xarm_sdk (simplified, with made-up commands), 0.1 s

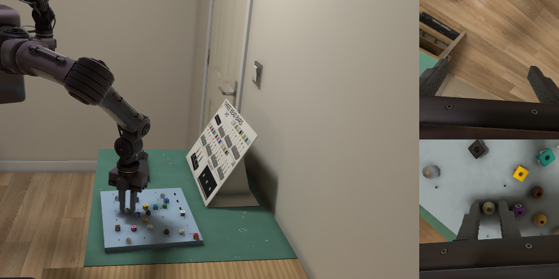R 336 -374 39, 0 0 -100, 56 -83 0, 25. L 350 373 320, 0 0 -100, 0 100 0, 110. Base. Camera -267 -1477 764, 59 72 -36, 79 -61 8
right.set_servo_cartesian([336.0, -374.5, 38.7, 179.9, 0.0, 33.7])
right.set_gripper_position(192)
left.set_servo_cartesian([350.4, 373.0, 320.0, -179.9, -0.1, 180.0])
left.set_gripper_position(850)
base.move(0.0, 0.0, 0.0)

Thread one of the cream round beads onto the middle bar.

right.set_servo_cartesian([335.7, -373.7, 35.2, 179.9, 0.0, 33.7])
left.set_servo_cartesian([350.3, 372.9, 320.0, -179.9, -0.1, 180.0])
base.move(-0.1, -0.2, 0.0)
